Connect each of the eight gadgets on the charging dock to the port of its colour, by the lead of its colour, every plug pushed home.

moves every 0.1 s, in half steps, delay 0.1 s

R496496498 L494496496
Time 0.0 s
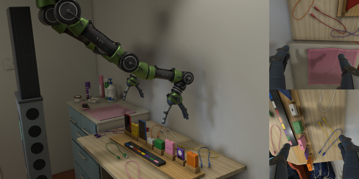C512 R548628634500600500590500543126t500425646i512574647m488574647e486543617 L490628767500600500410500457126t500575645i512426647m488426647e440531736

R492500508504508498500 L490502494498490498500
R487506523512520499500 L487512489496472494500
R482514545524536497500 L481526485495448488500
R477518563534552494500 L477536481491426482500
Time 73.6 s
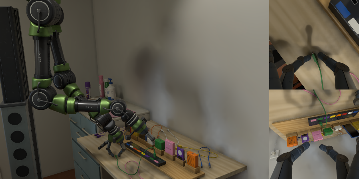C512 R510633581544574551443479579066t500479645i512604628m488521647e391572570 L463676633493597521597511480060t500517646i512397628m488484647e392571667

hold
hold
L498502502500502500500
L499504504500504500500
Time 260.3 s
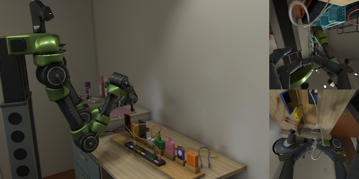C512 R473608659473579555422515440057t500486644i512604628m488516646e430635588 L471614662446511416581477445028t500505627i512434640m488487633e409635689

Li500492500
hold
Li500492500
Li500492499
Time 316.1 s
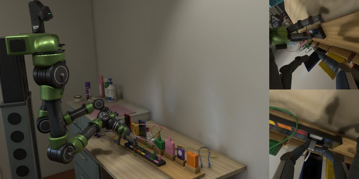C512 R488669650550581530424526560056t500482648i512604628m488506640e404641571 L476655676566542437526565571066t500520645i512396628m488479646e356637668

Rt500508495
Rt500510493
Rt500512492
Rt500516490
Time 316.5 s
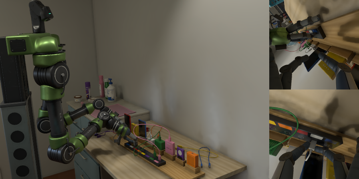C512 R488669650550581529424525560057t500481646i512604628m488507640e404641571 L476655677566542437526565571066t500520645i512396628m488479646e356637668

Rt500520489
Rt500523489
hold
R499502496495498497500
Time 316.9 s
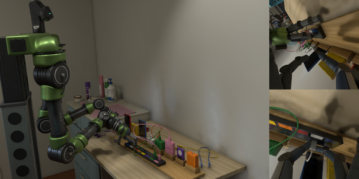C512 R488669650550581530424525560055t500485644i512604628m488509641e404641571 L476655676566542437526565571066t500520645i512396628m488479646e356637668

R500508500493494495500
R498512502491498495500
R494512501493506497500
R494512499t500502503
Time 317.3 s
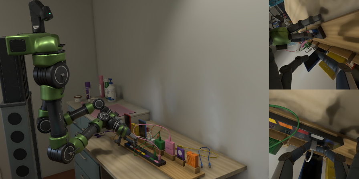C512 R488669650552581527424529558054t500485644i512604628m488509641e404641571 L476655676566542437526565571066t500520645i512396628m488479646e356637668

R498512498498502500500t500503505
R500512498498496500500t500507504
R501512496498498500500t500514500
R501506494t500520494
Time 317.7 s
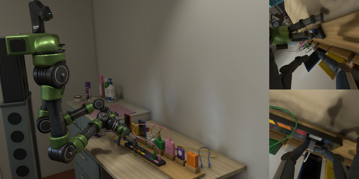C512 R488670651553581527424530558057t500479651i512604628m488504639e404641571 L476655676566542437526565571066t500520645i512396628m488479646e356637668

R501498496t500522490
R501494496
hold
hold
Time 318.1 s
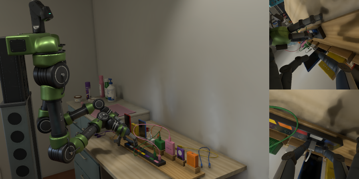C512 R488669651552581526424530558056t500482649i512604628m488507640e404641572 L476655676566542437526565571066t500520645i512396628m488479646e356637668

hold
Rt500489499m500501500
R500496498t500483498m500514501
Rt500484497m500513500
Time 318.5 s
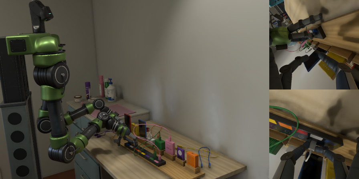C512 R488669651552581526424530558060t500479648i512604628m488507640e404641572 L476655676566542437526565571066t500520645i512396628m488479646e356637668

Rt500489499m500514501
Rt500504500m500510504
Rt500510500m500504505
Rt500511499m500500504
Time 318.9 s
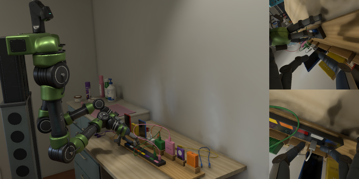C512 R488669650552581526424530558078t500469647i512604628m488523643e404641572 L476655676566542437526565571066t500520645i512396628m488479646e356637668

Rt500508499m500497502
hold
hold
hold
hold
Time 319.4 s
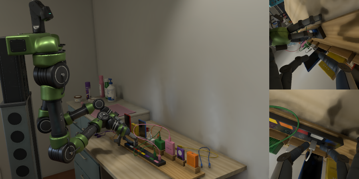C512 R488669650552581526424530558067t500479646i512604628m488521646e404641572 L476655676566542437526565571066t500520645i512396628m488479646e356637668

R483478487504502499500 L498496500
R467452471508504497500 L496492503498496500500
R455416451515512493500 L492482512498492500500
R454390435524520488500 L487472519498486498500
R467372425538532483500 L486460525497482496500
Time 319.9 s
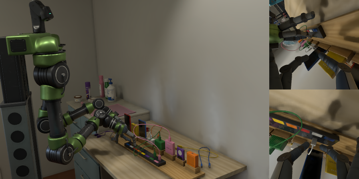C512 R483660645555579528428528563067t500479646i512604628m488521646e401640565 L475653678567542439524566571066t500520645i512396628m488479646e355637668

R480366420547540480500 L486454527497480496500
R497368415553548479500 L488450524497480494500
R511372411559552476500 L492448522497482494500
R524380404562558473500 L495450517499484494500
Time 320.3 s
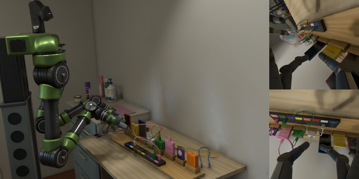C512 R481637632570563533447515584067t500479646i512604628m488521646e397640557 L474645682575539446517567572066t500520645i512396628m488479646e353636666

R532388403564562469500 L498450513501488494500
R539400400565566466500 L503454508501490492500
R547410398565570464500 L507458503501494492500
R553424395564572460500 L511462496503496493500
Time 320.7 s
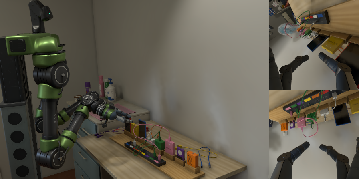C512 R487618615590537523481486597066t500479646i512604628m488521646e395639557 L474637685580536452514566574066t500520645i512396628m488479646e353636666

R557436395562574459500 L513466492505500493500
R560450392561576455500 L516470487507502493500
R564460391559576453500 L518474485507504493500
R568472389554578450500 L519480480509506494500
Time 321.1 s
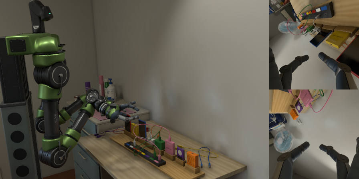C512 R496607598599514495511455589066t500479646i512604628m488521646e397640562 L476632684582534453516564575066t500520645i512396628m488479646e354637667

R570482388552578450500 L517486481509506494500
R572492386550578449500 L515490481510508496500
R573498384548576447500 L513494481510508498500
R574506379543574446500 L507498484512508498500
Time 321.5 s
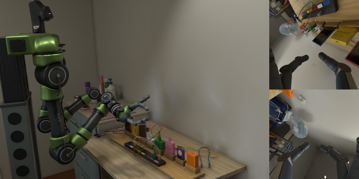C512 R509603576584492447527421555066t500479646i512604628m488521646e410640574 L479629680581534452522559578066t500520645i512396628m488479646e357638671

R574512375541572446500 L504504487512506500500
R571518372539570444500 L499508494510504500500
R568524368537570445500 L495510497509504503500
R564528367537568445500 L490512502509502505500
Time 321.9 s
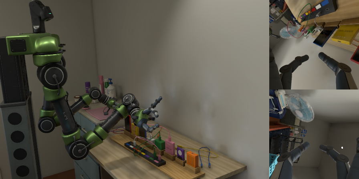C512 R521605554550486414515404524066t500479646i512604628m488521646e428637578 L480630678579537452524554581066t500520645i512396628m488479646e357638671

R561532363537566445500 L485516507507500505500
R557538362537564445500 L480518512505498507500
R553542361537562445500 L476520514503496508500
R549548362539560443500 L472520515501496508500
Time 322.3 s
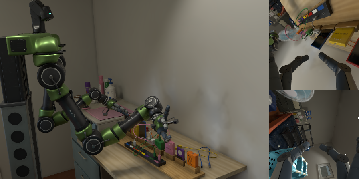C512 R529610533513494401491401505066t500479646i512604628m488521646e443632576 L478633679578541453523551583066t500520645i512396628m488479646e355638671

R547552362539560443500 L471522517499494508500
R543558365540560440500 L469526518497494509500
R542562369544560438500 L468528516493492509500
R541568373546558435500 L469530509490492510500
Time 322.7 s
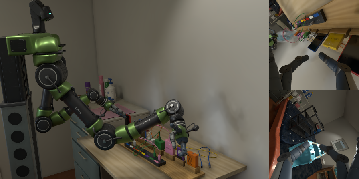C512 R537621507474521406453412493066t500479646i512604628m488521646e463619563 L473637683577546455517553583066t500520645i512396628m488479646e351636668

R540572379549558435500 L470532505486492511500
R539576386551558432500 L477534496481494509500
R540576392553556432500 L486536488479498510500
R538572402549552435500 L496536476477502508500
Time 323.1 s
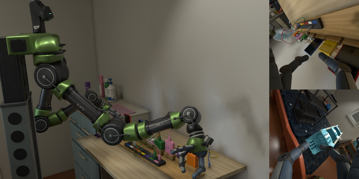C512 R544634487459558429421439495066t500479646i512604628m488521646e472607547 L469643683576546454510561579066t500520645i512396628m488479646e348635665

R534564413544546440500 L505534471475504506500
R527548432536536451500 L511528470478504504500
R518534450526524463500 L512522474482504503500
R509518472514512477500 L507512483490504502500
